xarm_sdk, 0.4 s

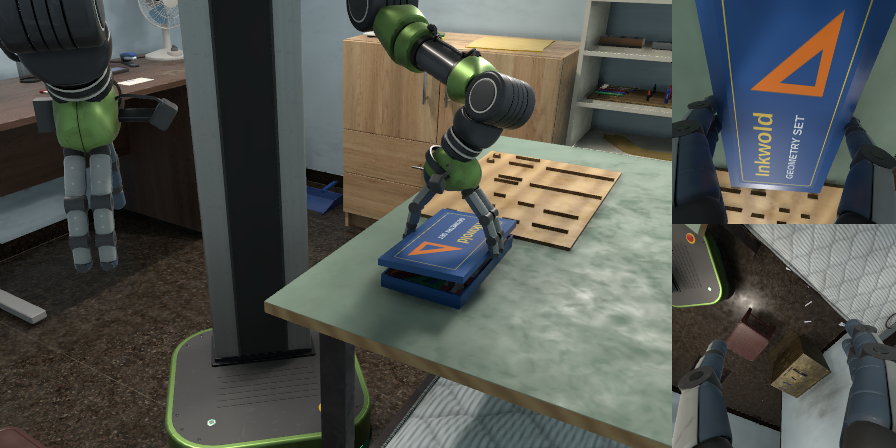R 658 -176 979, 0 0 -100, 100 0 0, 126, tips 0 -75 146, 12 74 147, -12 74 147. L 427 293 806, 8 3 -100, -67 -74 -8, 126, tips 0 75 145, 12 -74 146, -12 -74 146. Base. Camera 1288 -44 1247, -90 16 -41, 18 98 -1
right.set_servo_cartesian([657.9, -176.4, 978.5, -179.8, 0.0, 90.0])
right.set_gripper_position(850)
right.move_thumb(0.0, -74.8, 145.6)
right.move_index(11.5, 73.6, 146.7)
right.move_middle(-11.5, 73.6, 146.7)
left.set_servo_cartesian([427.1, 293.1, 805.8, -175.6, -2.5, -42.1])
left.set_gripper_position(850)
left.move_thumb(0.0, 74.9, 144.5)
left.move_index(11.5, -73.9, 145.7)
left.move_middle(-11.5, -73.9, 145.6)
base.move(0.0, 0.0, 0.0)

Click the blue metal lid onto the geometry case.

right.set_servo_cartesian([658.2, -176.7, 978.3, -179.8, 0.0, 90.0])
left.set_servo_cartesian([428.9, 292.4, 794.8, -175.6, -2.6, -42.1])
left.set_gripper_position(789)
left.move_thumb(0.0, 43.5, 151.3)
left.move_index(11.5, -48.5, 151.5)
left.move_middle(-11.5, -47.0, 151.6)
base.move(0.0, 0.1, 0.0)
